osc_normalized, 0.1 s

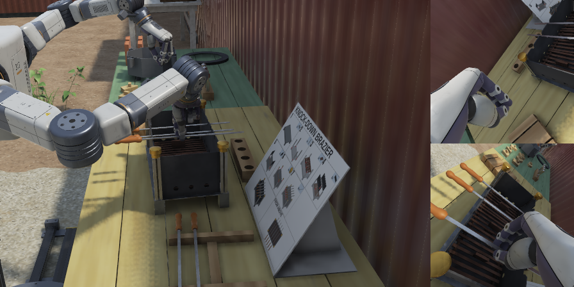R 560 -148 201, 0 0 -100, -5 100 0, 3, tips 14 38 125, 24 56 125, 7 56 126, -10 43 57, -22 42 52. L 521 302 293, 0 0 -100, -91 42 0, 0, tips 14 -43 122, 23 -49 125, 5 -51 125, -10 -42 60, -21 -40 55. Base. Camera 501 -1454 732, 11 91 -39, 99 -12 -2

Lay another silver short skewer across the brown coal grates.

[-0.001, 0.002, -0.020, -0.001, 0.001, 0.005, 1.00, 0.000, 0.000, 0.000, 0.000, 0.000, 0.000, 0.000, 0.000, 0.000, 0.000, 0.000, 0.000, 0.000, 0.000, 0.000, 0.000, 0.000, 0.000, 0.000, 0.000, 0.000, 1.00, 0.000, 0.000, 0.000, 0.000, 0.000, 0.000, 0.000, 0.000, 0.000, 0.000, 0.000, 0.000, 0.000, 0.000, 0.000, 0.000, 0.000, 0.000]
